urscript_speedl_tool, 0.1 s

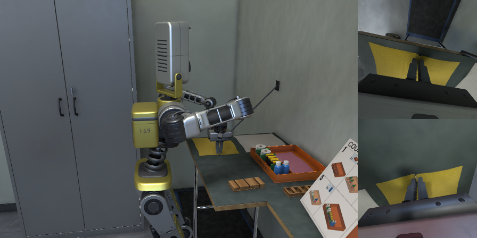R 205 660 1454, -1 100 9, -99 1 -11, 6. L 181 660 1665, 2 100 -8, 99 -1 12, 6. Base. Camera 674, 0 31 95, 100 1 0

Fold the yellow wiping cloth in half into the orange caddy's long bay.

speedl(in_tool([0.000, 0.002, 0.005, 0.00, 0.00, 0.00]), a=5) # right
rq_move(253) # right
speedl(in_tool([0.001, 0.001, 0.006, 0.02, -0.03, 0.00]), a=5) # left
rq_move(253) # left
set_base([0.000, 0.000, 0.00])
